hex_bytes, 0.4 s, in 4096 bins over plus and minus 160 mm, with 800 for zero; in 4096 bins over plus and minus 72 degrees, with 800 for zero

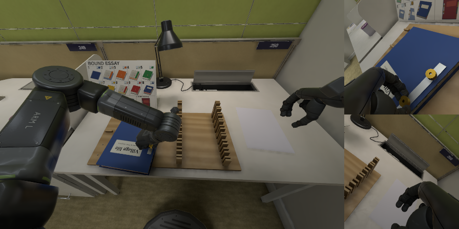R 365 297 263, 0 100 0, 5 0 100, 30, tips 15 25 124, 24 69 125, 7 69 126, -10 40 66, -21 39 59. L -109 497 293, 0 100 0, 93 0 -38, 14, tips 15 -32 124, 24 -61 125, 6 -60 124, -10 -41 62, -21 -40 56. Base. Head 13 40. Camera 561, -2 72 70, 100 3 0

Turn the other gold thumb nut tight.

800800800800800800B0B8008008008008008008008008008008008008008008008028018028007FDC26FFF8018148147FF80C8028017F280D8017FA7DB7FC7F87DB800800800800800
